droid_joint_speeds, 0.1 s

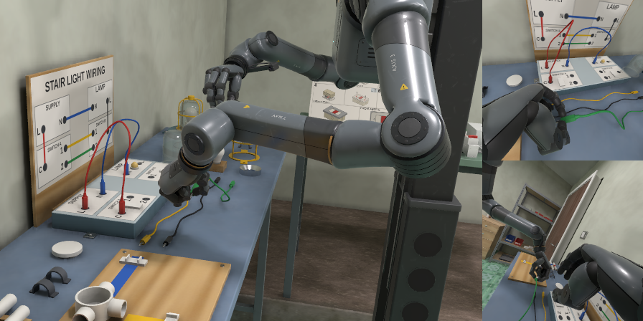R joints -6 46 -24 140 77 -45 -25, 377 -16 1106, 2 58 -82, 38 75 54, 27, tips 16 25 123, 26 69 124, 6 69 124, -13 40 66. L joints -17 46 -16 124 55 -56 38, 399 190 954, -28 -59 -76, -95 5 31, 0, tips 17 -34 108, 25 -55 109, 6 -45 64, -14 -43 57. Torso joints 832. Base. Camera 193 1232 1366, 10 -95 -30, -99 -12 6

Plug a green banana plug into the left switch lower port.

[0.24, -0.30, -0.48, -0.11, -0.64, 0.04, 0.35, 0.71, 0.000, 0.000, 0.000, 0.000, 0.000, 0.000, 0.000, 0.000, 0.000, 0.000, 0.000, 0.000, 0.16, -0.09, 0.15, -0.18, 0.85, -0.17, -0.08, 1.00, 0.000, 0.000, 0.000, 0.000, -0.010, 0.010, 0.000, 0.000, 0.000, 0.000, 0.000, 0.000, 0.000, 0.000, 0.000, 0.00]
